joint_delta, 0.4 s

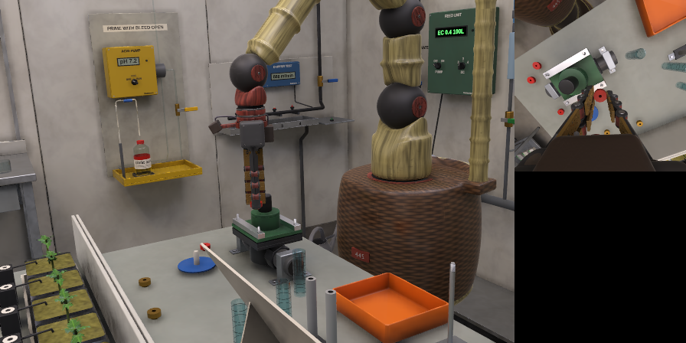R joints 5 0 32 104 0 43 -149, 504 -41 189, 0 0 -100, 59 81 0, 25. Torso joints 269. Camera 1183 867 513, -59 -78 -23, -79 61 -5

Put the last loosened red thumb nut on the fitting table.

R621475486510498532905494
